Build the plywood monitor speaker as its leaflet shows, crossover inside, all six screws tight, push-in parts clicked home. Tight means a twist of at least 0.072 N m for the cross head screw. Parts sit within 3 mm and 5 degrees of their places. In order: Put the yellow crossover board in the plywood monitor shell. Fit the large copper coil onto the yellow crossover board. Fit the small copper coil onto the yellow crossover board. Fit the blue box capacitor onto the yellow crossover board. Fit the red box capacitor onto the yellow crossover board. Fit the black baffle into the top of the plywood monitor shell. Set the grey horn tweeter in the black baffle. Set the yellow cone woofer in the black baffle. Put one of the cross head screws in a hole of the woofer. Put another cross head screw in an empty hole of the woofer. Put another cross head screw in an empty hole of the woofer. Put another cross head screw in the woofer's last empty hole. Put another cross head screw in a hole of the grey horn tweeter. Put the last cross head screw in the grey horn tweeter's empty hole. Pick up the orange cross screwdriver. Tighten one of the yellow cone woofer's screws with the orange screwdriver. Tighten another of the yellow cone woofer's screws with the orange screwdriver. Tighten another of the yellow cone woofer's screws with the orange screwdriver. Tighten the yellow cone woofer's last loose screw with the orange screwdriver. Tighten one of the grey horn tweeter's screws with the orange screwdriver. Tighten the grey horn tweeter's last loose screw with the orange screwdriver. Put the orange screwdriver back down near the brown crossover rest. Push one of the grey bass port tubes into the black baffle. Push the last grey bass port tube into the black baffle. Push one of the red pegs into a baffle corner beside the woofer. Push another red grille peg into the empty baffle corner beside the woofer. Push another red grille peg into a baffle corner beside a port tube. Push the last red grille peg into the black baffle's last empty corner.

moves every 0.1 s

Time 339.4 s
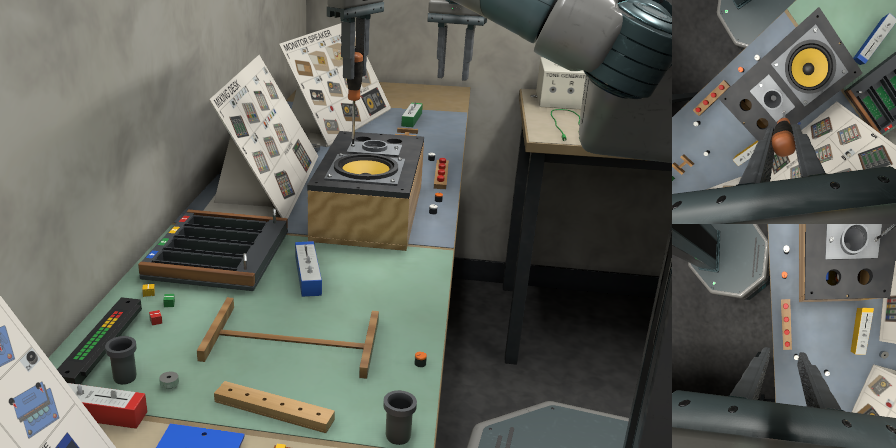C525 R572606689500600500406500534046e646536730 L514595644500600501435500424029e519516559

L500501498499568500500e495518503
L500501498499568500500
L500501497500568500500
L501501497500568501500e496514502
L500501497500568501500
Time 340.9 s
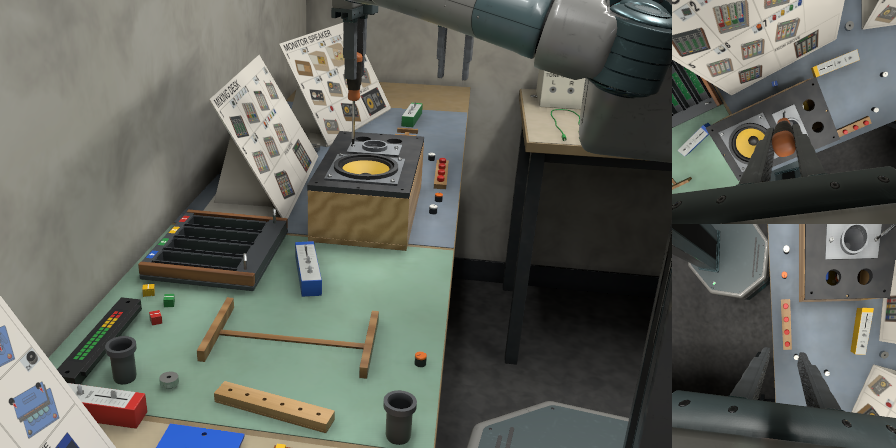C525 R572606689500600500406500534046e646536730 L514595644500600500544500590029e515530559

hold
hold
L500489497
L501479497500496500500
L501478498500478501500
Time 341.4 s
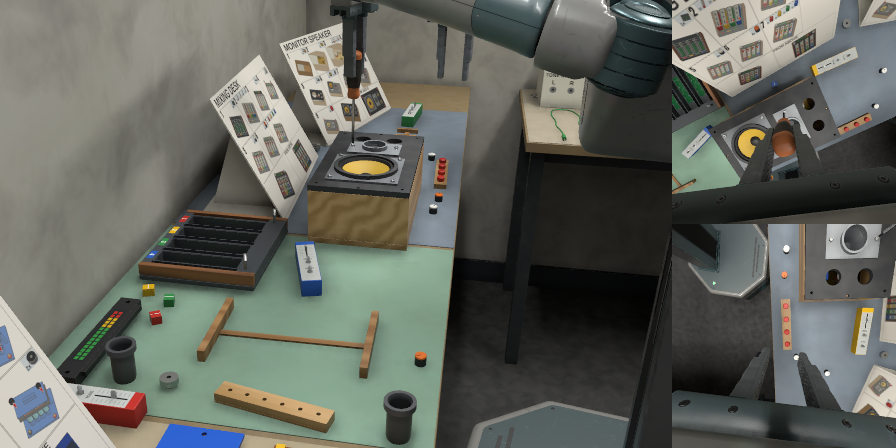C525 R572606689500600500406500534046e646536730 L514594644501600500547500588029e515528558

L502486498500456501500e505488504
L501495499500441500500e504492503
L500498499500435500500e504492502
L500499499500434500500
L500499498500433500500e504491503
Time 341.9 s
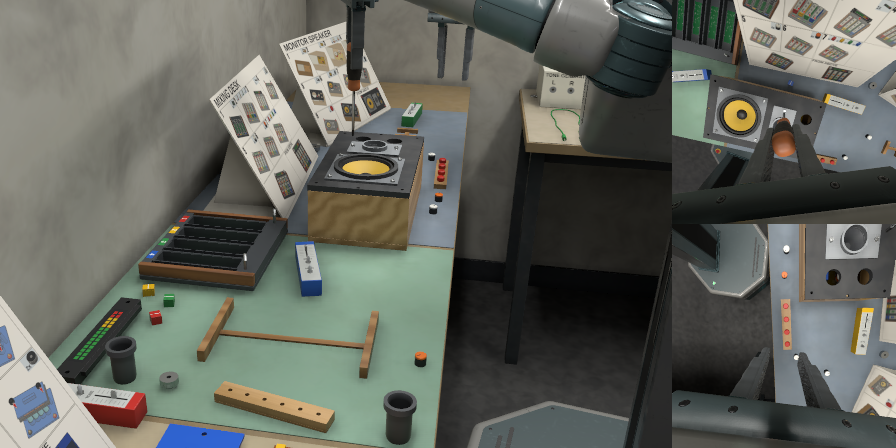C525 R572606689500600500406500534046e647536730 L514589644500600500469500595029e516524559

L501498498500433500500
L502498498500433500500e505489502
L502499498500433500500
L501499499500433500500e507488504
L501499499500433500500
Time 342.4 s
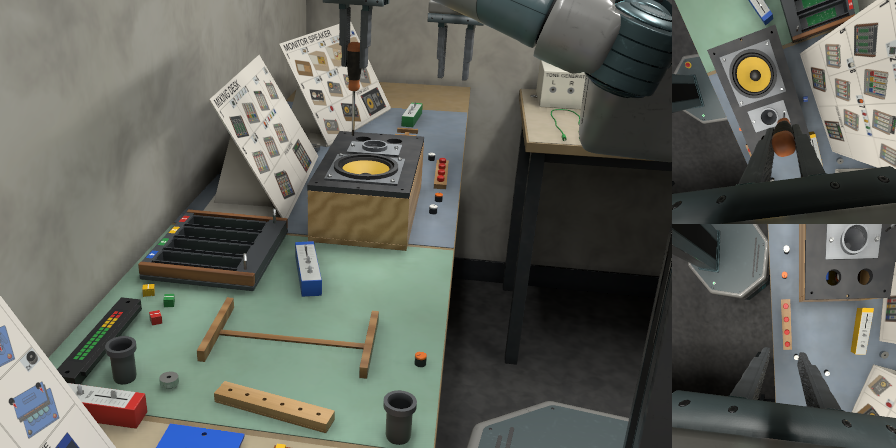C525 R572606689500600500406500534046e647536730 L514589644500600500403500525029e518519559

L500498499500433500500
L501498498500433500500e507488503
L501499498501433500500
L501498498500433500500
L501498498500433500500e509487505
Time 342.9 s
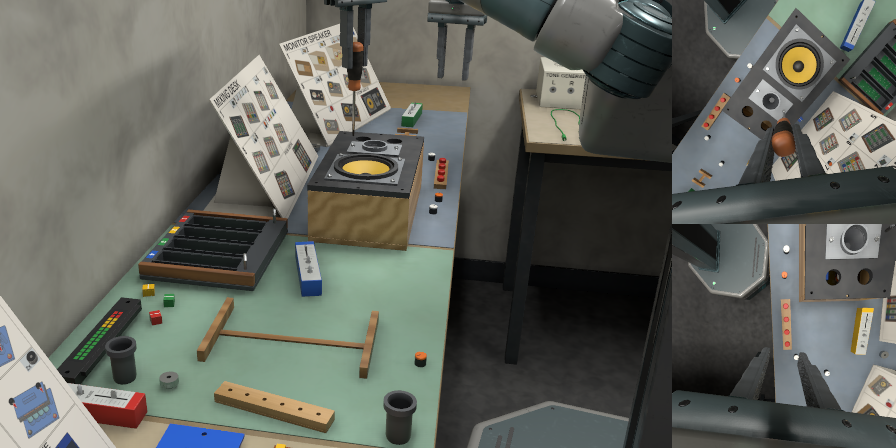C525 R572606689500600500406500534046e647536730 L514590644500600500427500431029e521513559

L500498498500433500500
L500499499500433501500e511485505
L501499499500433500500
L501499499500433500500e513485507
L501498498501433500500
